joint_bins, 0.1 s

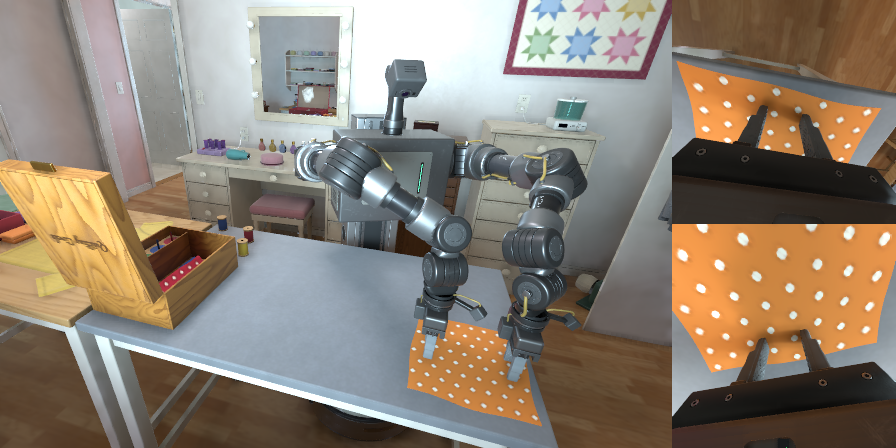R joints 105 -2 -125 84 -56 19 115, 546 -33 13, 0 0 -100, 88 -47 0, 45. L joints 102 4 -128 67 -59 25 38, 628 123 13, 0 0 -100, 88 -47 0, 45. Torso joints 658. Base. Camera 1082 -367 590, -89 17 -42, 17 98 3

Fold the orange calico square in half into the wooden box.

127 128 128 127 128 128 128 104 128 128 128 127 128 128 128 105 128 128 128 128
